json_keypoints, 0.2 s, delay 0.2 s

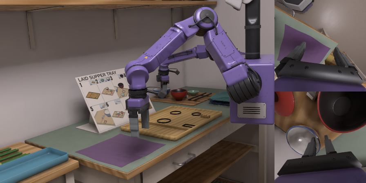R 626 -523 859, 11 -18 -98, -51 84 -21, 30. L 417 423 923, 0 0 -100, 0 100 0, 94. Base. Camera -33 1514 1304, 38 -91 -20, -93 -37 -7
{"right": {"points": [613.4, -501.5, 976.6, 639.1, -543.8, 864.5, 613.7, -502.0, 854.1]}, "left": {"points": [417.4, 422.6, 1042.8, 417.5, 479.6, 922.8, 417.5, 365.6, 922.8]}, "base": [0.0, 0.0, 0.000]}

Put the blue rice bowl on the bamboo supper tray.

{"right": {"points": [613.4, -501.8, 978.8, 631.6, -531.4, 863.5, 621.5, -514.7, 859.3]}, "left": {"points": [417.6, 422.4, 1042.8, 417.7, 479.4, 922.8, 417.7, 365.4, 922.8]}}
